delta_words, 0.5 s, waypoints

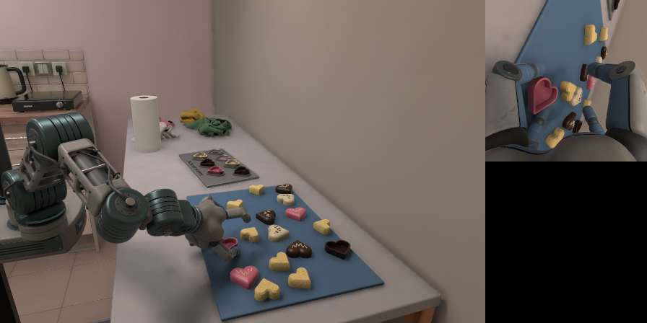R -35 459 714, 44 58 69, 82 -57 -4, 98, tips 0 -58 157, 58 0 158, 0 58 158, -59 0 158. Base. Camera 517, 0 35 94, 100 -1 0

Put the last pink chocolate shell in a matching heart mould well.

R right 0 tipaway 0 close 11t500505500i493500500m500493500r508500499 B500500500
